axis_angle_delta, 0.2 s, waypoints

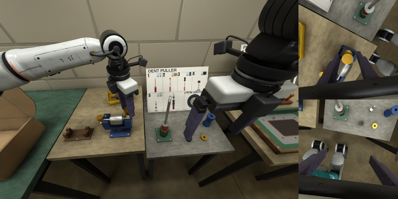R 280 -200 214, 0 0 -100, 0 -100 0, 128. L 457 47 136, 0 -1 -100, -84 -55 0, 50. Base. Camera 152 -10 475, 73 -9 -68, -12 -99 0

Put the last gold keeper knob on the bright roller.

right position: 0.0 0.0 0.0
left position: 0.0 0.0 1.2
base: 0.0 0.0 0.0
